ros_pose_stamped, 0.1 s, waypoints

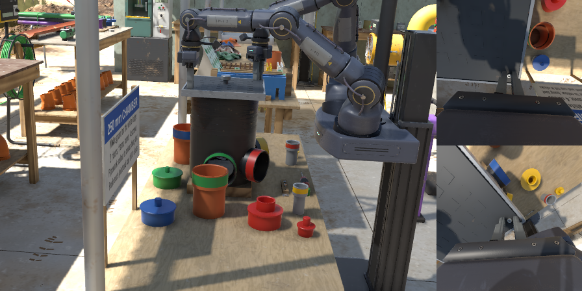R 406 -118 1071, 0 0 -100, -58 -81 0, 18. L 646 114 1071, -1 0 -100, 1 100 0, 9. Base. Camera 467 1897 1420, 4 -95 -30, -100 -5 4
right_pose: {position: {x: 0.4065, y: -0.1177, z: 1.0711}, orientation: {x: -0.952, y: 0.307, z: -0.001, w: 0.002}}
right_gripper: {position: 0.0177}
left_pose: {position: {x: 0.6459, y: 0.1138, z: 1.0710}, orientation: {x: -0.006, y: -1.000, z: 0.000, w: 0.003}}
left_gripper: {position: 0.0093}
base: {forward: 0.0000, left: 0.0000, turn_left: 0.000}

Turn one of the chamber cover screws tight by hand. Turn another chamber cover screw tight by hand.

right_pose: {position: {x: 0.4064, y: -0.1173, z: 1.0712}, orientation: {x: -0.949, y: 0.314, z: 0.000, w: 0.002}}
right_gripper: {position: 0.0000}
left_pose: {position: {x: 0.6461, y: 0.1138, z: 1.0710}, orientation: {x: -0.006, y: -1.000, z: 0.000, w: 0.003}}
left_gripper: {position: 0.0002}
base: {forward: -0.0003, left: 0.0008, turn_left: 0.001}
